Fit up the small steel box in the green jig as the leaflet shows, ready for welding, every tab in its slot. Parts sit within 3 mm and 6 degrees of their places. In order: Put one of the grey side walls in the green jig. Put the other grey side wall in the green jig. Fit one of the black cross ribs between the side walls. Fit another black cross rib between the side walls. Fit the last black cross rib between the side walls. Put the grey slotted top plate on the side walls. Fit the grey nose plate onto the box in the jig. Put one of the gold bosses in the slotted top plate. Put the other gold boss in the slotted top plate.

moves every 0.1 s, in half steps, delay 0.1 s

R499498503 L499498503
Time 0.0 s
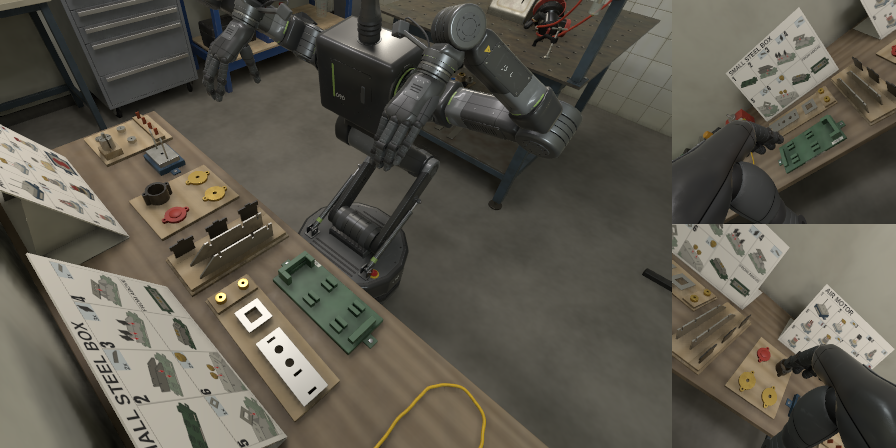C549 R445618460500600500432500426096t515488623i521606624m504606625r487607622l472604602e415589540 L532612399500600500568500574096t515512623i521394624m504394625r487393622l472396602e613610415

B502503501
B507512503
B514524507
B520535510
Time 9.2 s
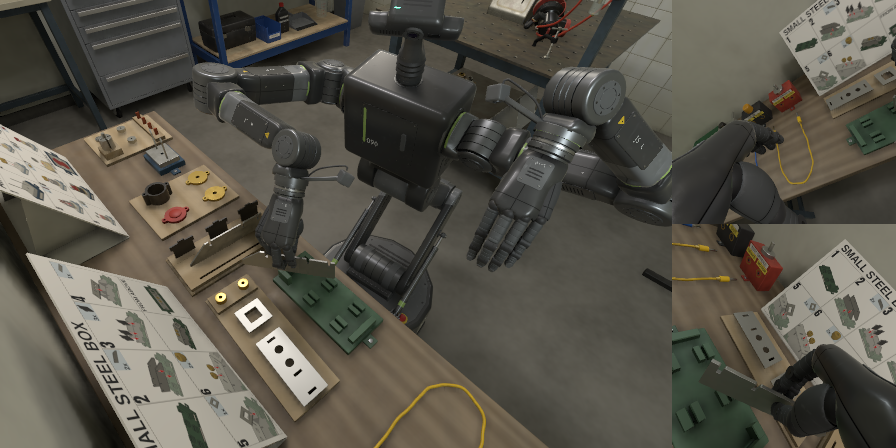C549 R486658360501600495460495408000t515539624i525552626m506554625r490542556l478541551e442611441 L565612345500600500560500580096t515512623i521394624m504394625r487393622l472396602e643610369

R561508461498556500500e594492418
R550518468496548501500
R531526482498532500500e555526454
R515526492498516500500e525540474
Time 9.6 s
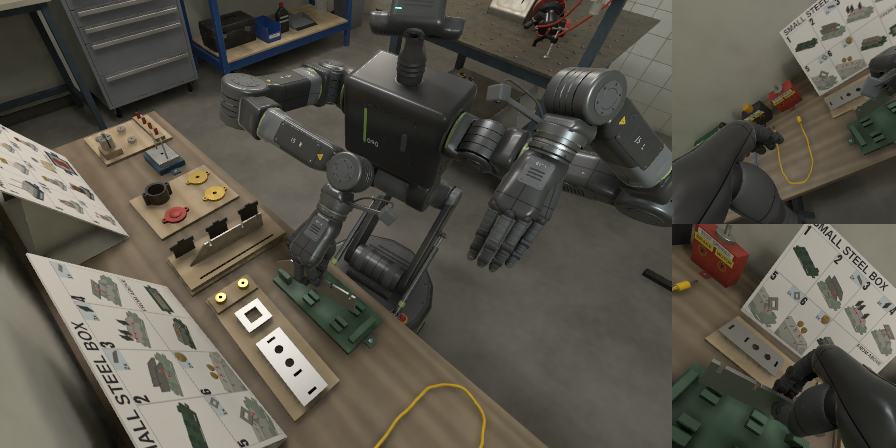C549 R498661352498600493429494430000t515539624i525552626m506554625r490543556l478542551e459612427 L565612345500600500560500580096t515512623i521394624m504394625r487393622l472396602e643609369

R502516500
hold
hold
hold
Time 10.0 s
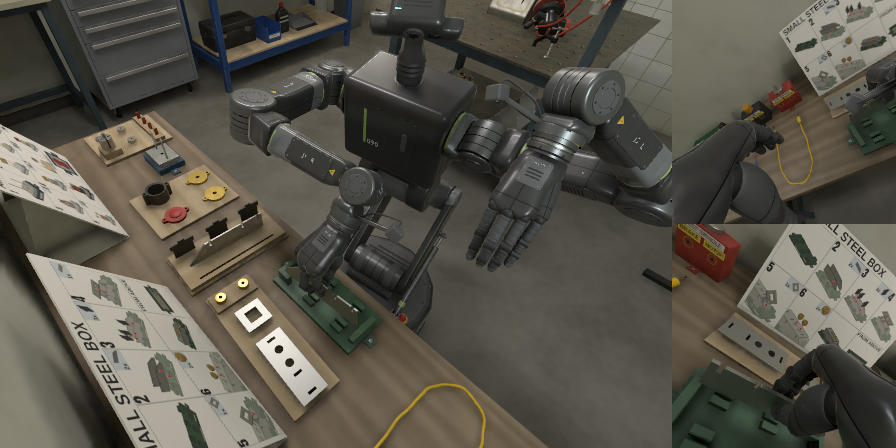C549 R498665351498600493426494433000t515539624i525552626m506554625r490543556l478542551e459616426 L564612345500600500560500580096t515512623i521394624m504394625r487393622l472396602e643609369

hold
hold
R501500504500504500500
R499502504500508500500
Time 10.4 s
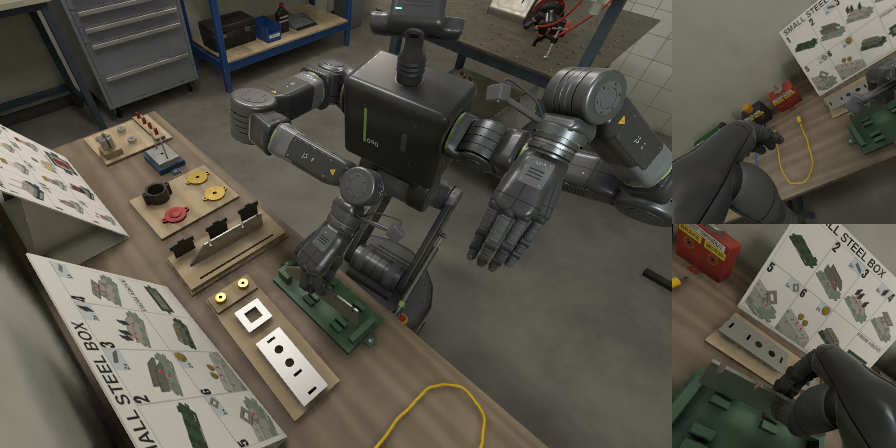C549 R498665351498600493426493433000t515539624i525552626m506554625r490543556l478542551e460616426 L565612345500600500560500580096t515512623i521394624m504394625r487393622l472396602e643610369

R499506504498510500500
R499508504498512500500
R499514504
R498516500
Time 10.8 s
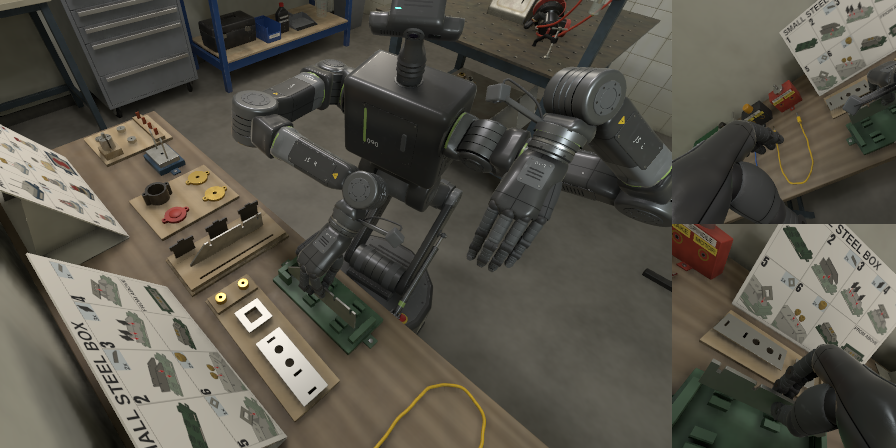C549 R498667352497600493421493439000t515539624i525552626m506554625r490543556l478542551e461617425 L565612345500600500560500580096t515512623i521394624m504394625r487393622l472396602e643610369

R498518500498498500500t504514495i497492497
R497516503
R495510505
R496504507
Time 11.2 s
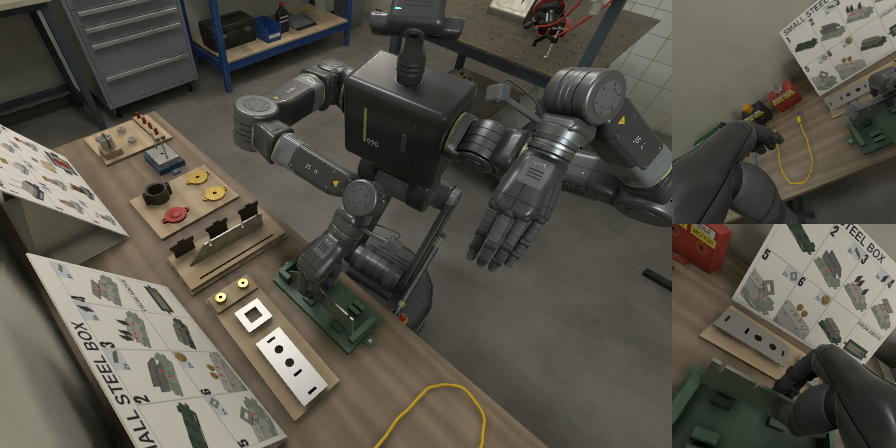C549 R498672351497600492422492438000t516539624i524552626m506554625r490543556l478542551e460620425 L565612345500600500560500580096t515512623i521394624m504394625r487393622l472396602e643609369

R496504507
R496506507502500501500e500514498
R499510504505500503500e508522492
R500514502505500505500e514524489
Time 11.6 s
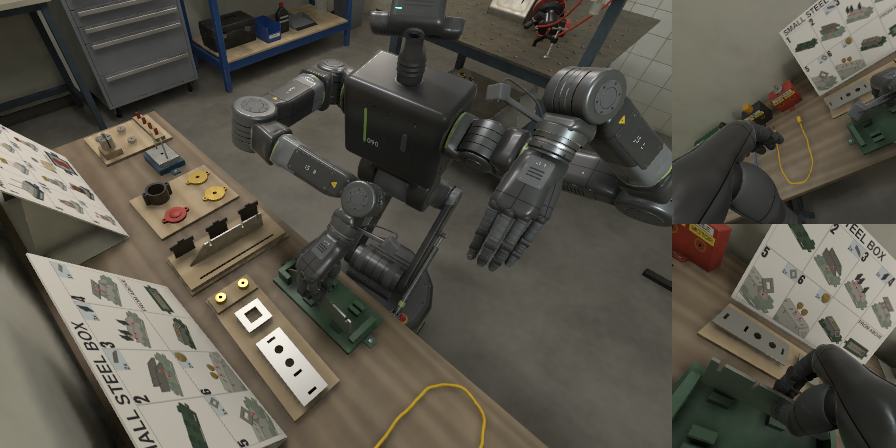C549 R497672352496600492422492438000t516539624i524552626m506554625r490543556l478542551e460622424 L565612345500600500560500580096t515512623i521394624m504394625r487393622l472396602e643609369

R502518500505500505500
R506520499
hold
R502512501502498500500
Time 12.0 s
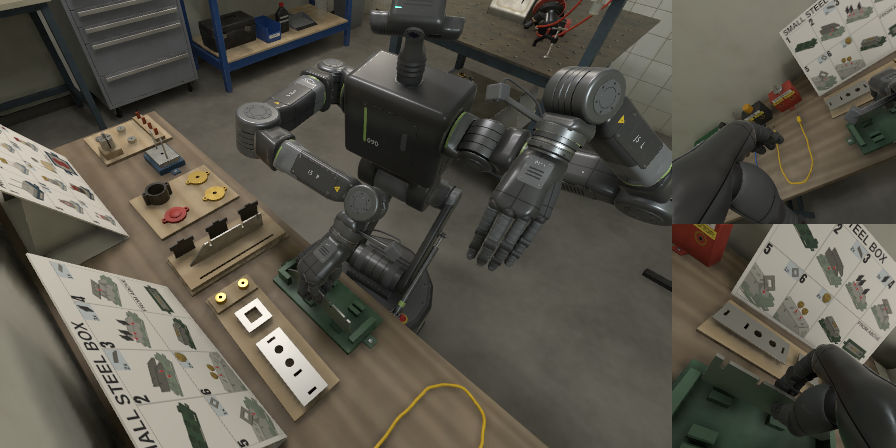C549 R497674351493600495422491438000t516539624i524552626m506554625r490543556l478542551e462623423 L565612346500600500560500580096t515512623i521394624m504394625r487393622l472396602e643610369

hold
hold
R502504501502500500500
R502498501
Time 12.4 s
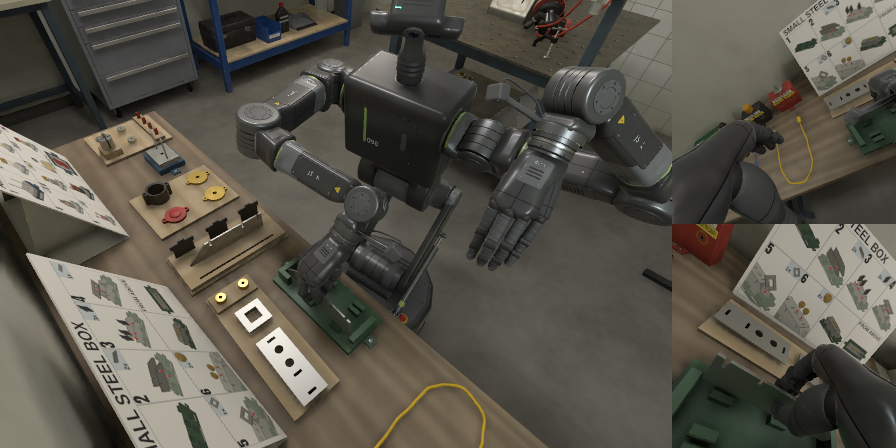C549 R497674351493600495422491438000t516539624i524552626m506554625r490543556l478542551e462623423 L565612346500600500560500580096t515512623i521394624m504394625r487393622l472396602e643610369

R502494501500498500500
R502492501498498500500
R501490504494496501500
R501488504492494500500
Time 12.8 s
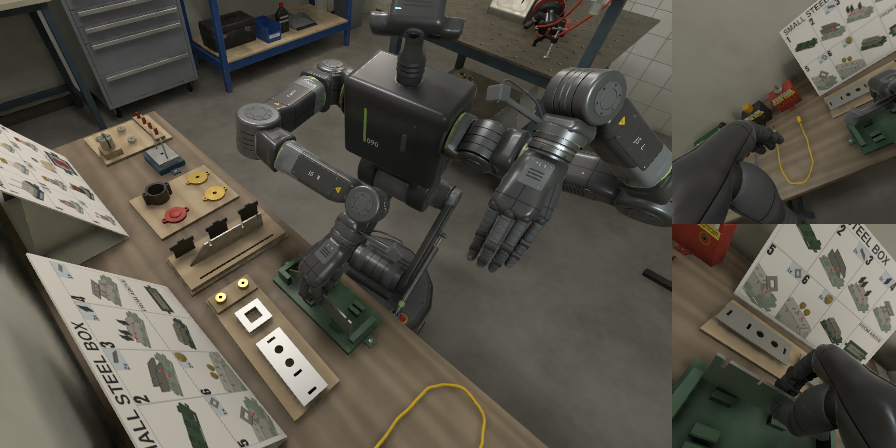C549 R498673351493600495423491437000t516539624i524552626m506554625r490543556l478542551e461623423 L565612345500600500560500580096t515512623i521394624m504394625r487393622l472396602e643610369

R499488504492494500500
R500490502494496499500
hold
hold
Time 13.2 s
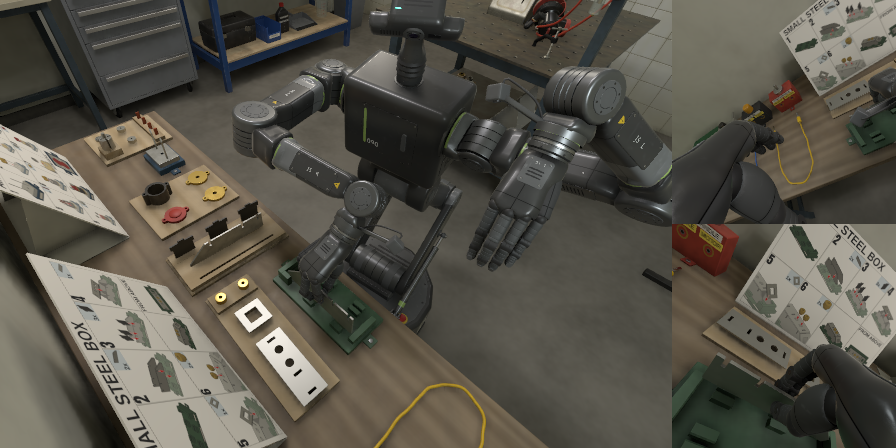C549 R498672351493599490425488435000t516539624i524552626m506554625r490543556l478542551e460623424 L565612345500600500560500580096t515512623i521394624m504394625r487393622l472396602e643609369

hold
Rt502513495
hold
R499496504
R499498504500498498500
R499502504
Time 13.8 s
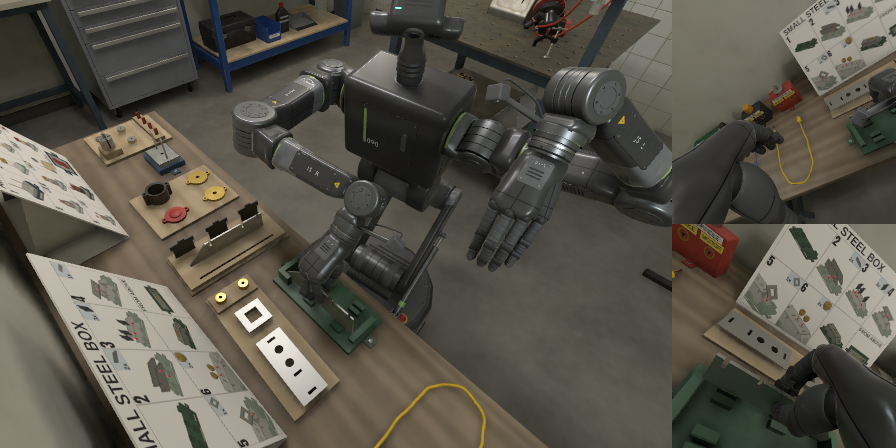C549 R498672351493599489425488435000t516539624i524552626m506554625r490543556l478542551e459623425 L565612345500600500560500580096t515512623i521394624m504394625r487393622l472396602e643609369

R497506505
R496506507
R494504508
R496502507502500500500
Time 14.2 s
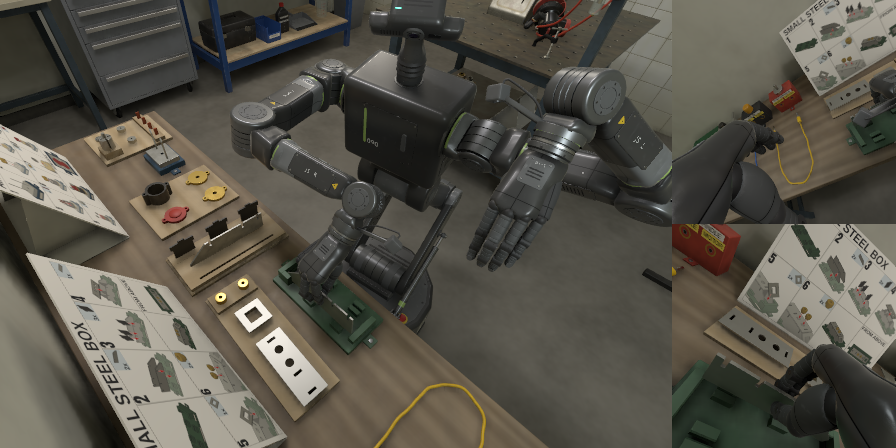C549 R498674352494599489426488434000t516539624i524552626m506554625r490543556l478542551e458624425 L565612345500600500560500580096t515512623i521394624m504394625r487393622l472396602e643609369

R499504504502500501500
R500506502505500503500
R502506500505500505500
R502506500
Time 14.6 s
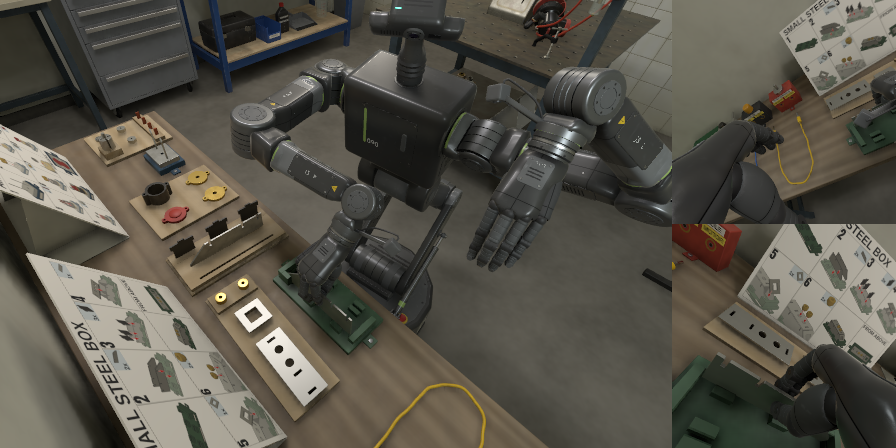C549 R498675352493599492426489434000t516539624i524552626m506554625r490543556l478542551e460625424 L565612345500600500560500580096t515512623i521394624m504394625r487393622l472396602e643609369

R502504501503500503500
R502500501500500502500
hold
hold
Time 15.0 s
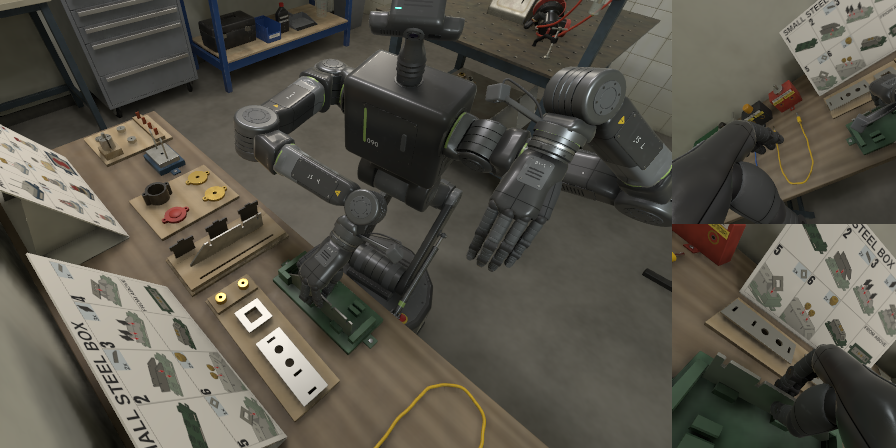C549 R498677351491599493426489434000t516539624i524552626m506554625r490543556l478542551e461625424 L565612345500600500560500580096t515512623i521394624m504394625r487393622l472396602e643609369

R500498502t501507498i499495498m500497499
Rt501500500i500499500m500499500
Rt500499500i500501500m500501500
Rt500499500i499502500m500502500
Rt500498500i500503500m500503500
Rt500498500i500503500m500503500
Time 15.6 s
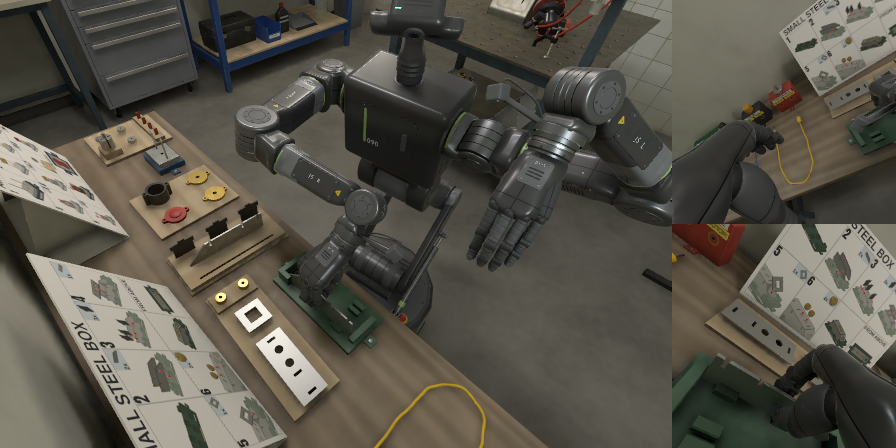C549 R498677351491599493426489434003t516537624i524554626m507556625r490543556l478542551e461625424 L565612345500600500560500580096t515512623i521394624m504394625r487393622l472396602e643610369

Rt500495500i500508499m500504500r500499504l500499503
Rt500497500i499506499
Rm500503500r500498507l501498506
Ri500501500r500499504l501499503
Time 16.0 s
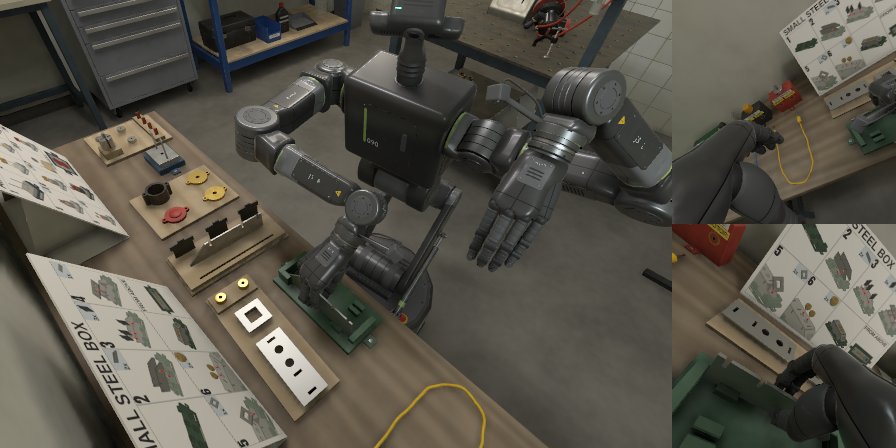C549 R498677351491599493426489434012t516533624i524561625m507560625r490542559l478541553e461625424 L565612345500600500560500580096t515512623i521394624m504394625r487393622l472396602e643609369

Rl500500503
Rt499500500r500500502l500500502
R500482502r500500502
R500456502r500500502e504472501
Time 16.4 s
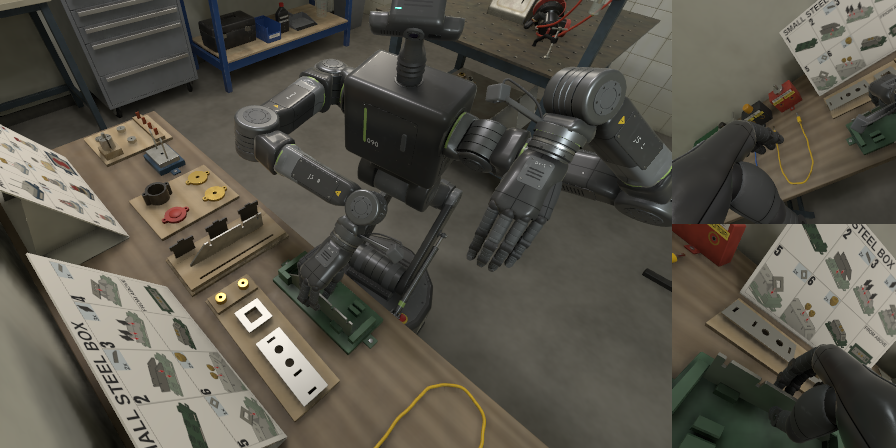C549 R498676351491599493426489434013t515533624i524561625m507561625r490541563l478540557e461625424 L565612345500600500560500580096t515512623i521394624m504394625r487393622l472396602e643609369

R494438508500494500500r500500502l501500501e490464511
R481438517500486500500e471464523
R462454530501472498500
R441476547503454497500l500499501
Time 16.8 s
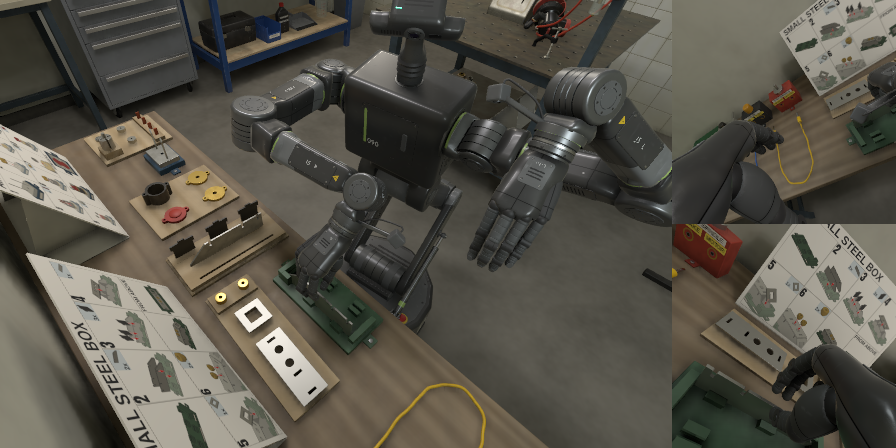C549 R496665353491599493431489429013t515533624i524561625m507561625r490541565l479540559e454618429 L565612345500600500560500580096t515512623i521394624m504394625r487393622l472396602e643609369

R426496559503440497500t500499500
R421502564503436497500e391516614
R421500564503434497500e404516624
R420498562503434497500e422518623
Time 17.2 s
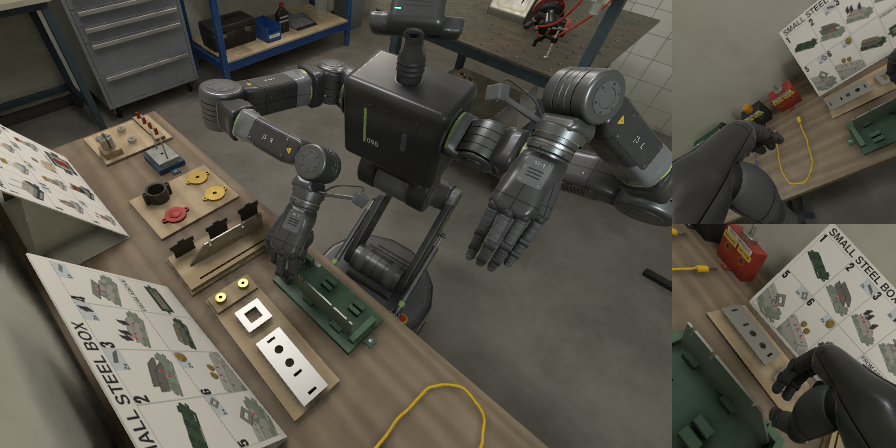C549 R481664365496600493466492406014t515532624i524561625m507561625r490541566l478539559e432620451 L564612345500600500560500580096t515512623i521394624m504394625r487393622l472396602e643610369

R420502562506434499500
R420502562506434499500
R420502562506434499500
R418500561504434499500
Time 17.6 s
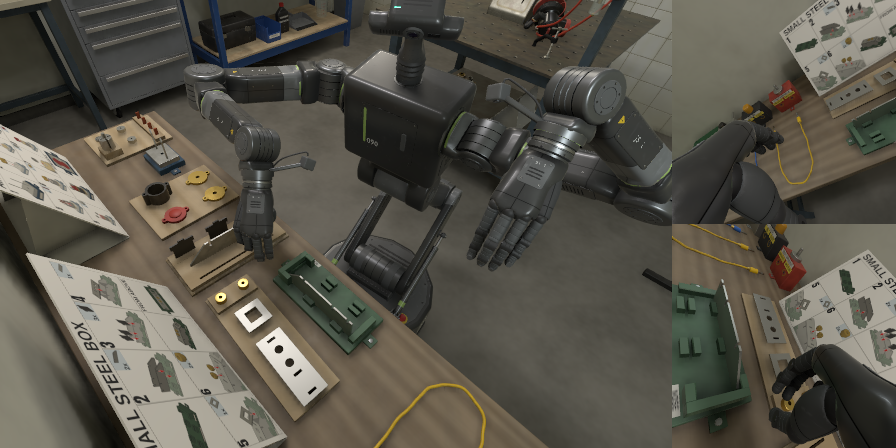C549 R464665377499600496513496401014t515532624i524561625m507561625r490541566l478539559e422625474 L565612345500600500560500580096t515512623i521394624m504394625r487393622l472396602e643610369

R422500560504436499500
R422502562504434501500
R434506553502442501500
R450512539502458501500
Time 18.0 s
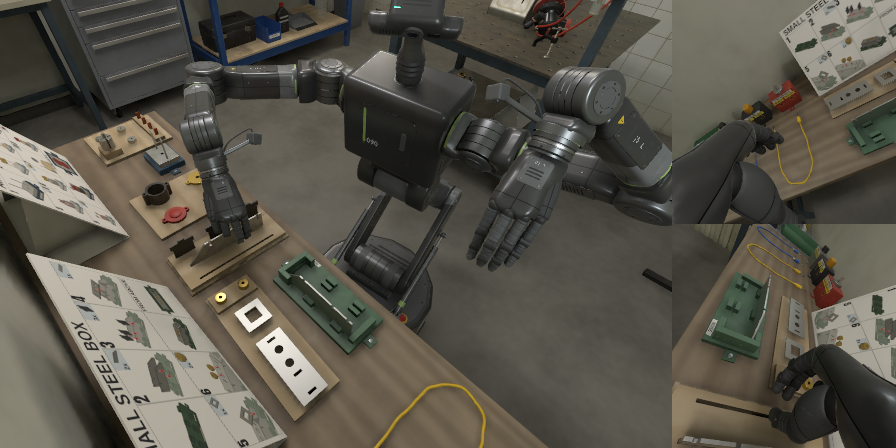C549 R448665389501600498555498417014t515532624i524561625m507561625r490541566l478539559e419631485 L565612345500600500560500580096t515512623i521394624m504394625r487393622l472396602e643610369

R471512523502476501500
R488504511502490501500
R499500504
hold
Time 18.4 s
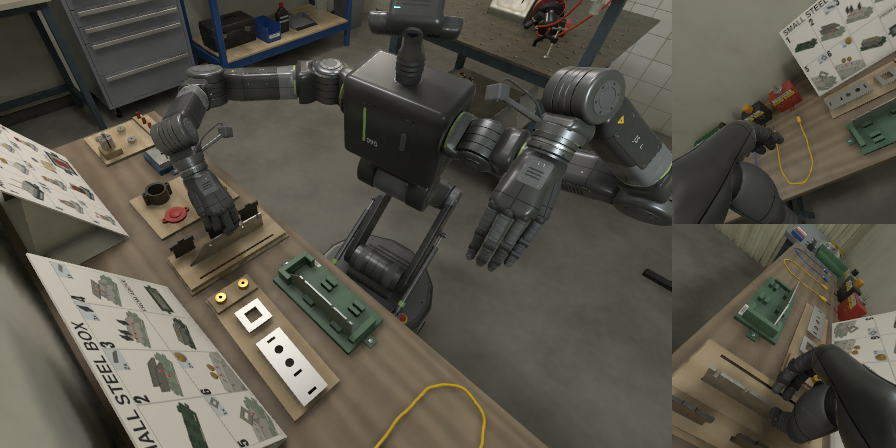C549 R442667393500600500567500426014t515532624i524561625m507561625r490541566l478539559e419632485 L565612345500600500560500580096t515512623i521394624m504394625r487393622l472396602e643610369

hold
hold
R500506502e500496500
R500516502e500500500
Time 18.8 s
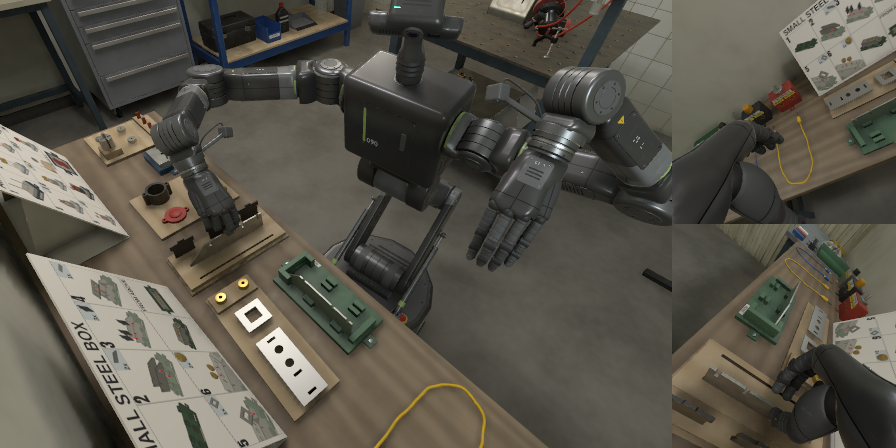C549 R443668393500600500567500426014t515532624i524561625m507561625r490541566l478539559e419632485 L565612345500600500560500580096t515512623i521394624m504394625r487393622l472396602e643610369

R499528502e500508500
R499536502
R500532502
R500524502500498500500t500502500i500497500m500497500
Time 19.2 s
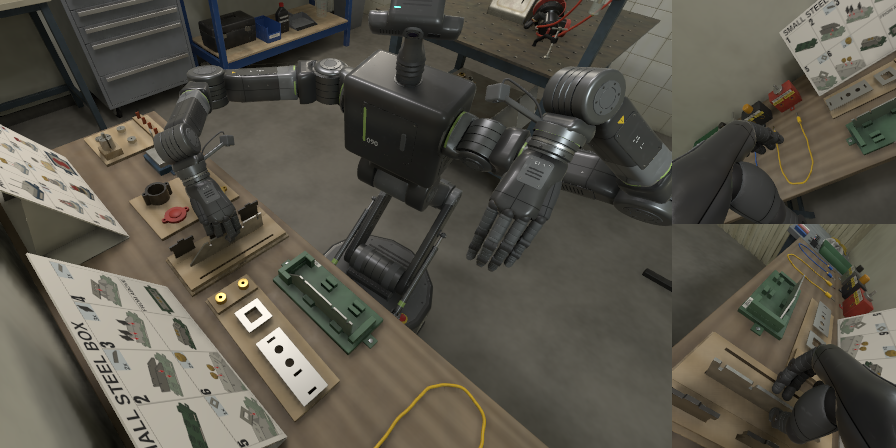C549 R442675393500600500567500426014t515532624i524561625m507561625r490541566l478539559e419634486 L565612345500600500560500580096t515512623i521394624m504394625r487393622l472396602e643610369

Rt500505500i500495500m500495500
R500502502i500495500m500495500
Rt500504500i500494500m500495500
Rt500504500i500494500m500495500
